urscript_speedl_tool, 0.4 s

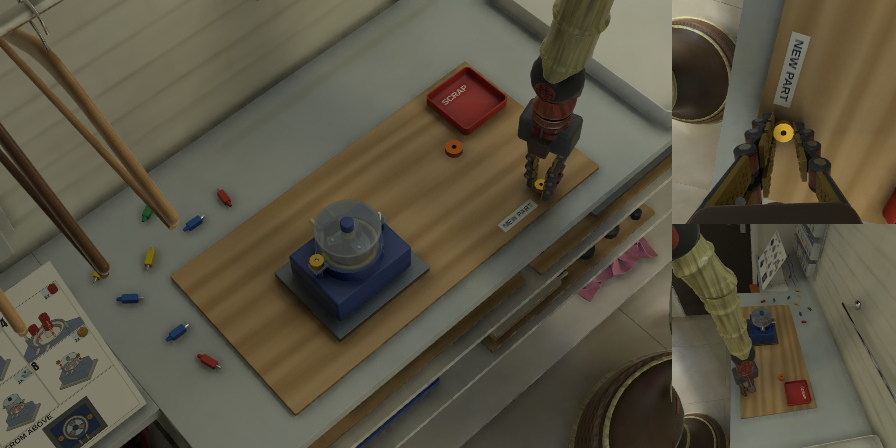R 256 1525 1053, 1 100 0, -85 1 52, 20. Camera 1563, -5 84 54, 100 7 0

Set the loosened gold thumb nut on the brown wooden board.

speedl(in_tool([0.000, -0.003, 0.004, 0.00, 0.00, 0.00]), a=5)
rq_move(227)
